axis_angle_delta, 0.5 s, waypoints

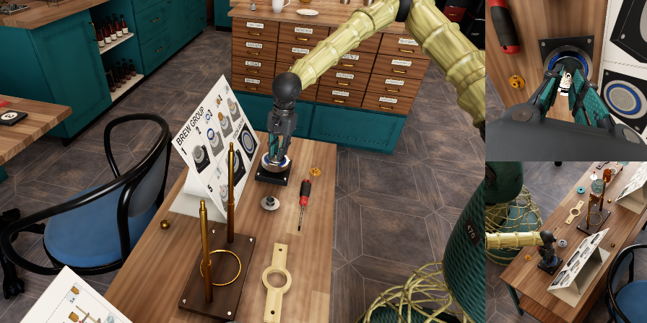R 624 -357 88, 1 0 -100, 91 -42 1, 20. Camera 613 496 718, 12 -77 -63, -98 -17 3

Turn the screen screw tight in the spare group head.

position: 1.0 0.0 -0.1; rotation: -0.01 0.00 1.00 58.0
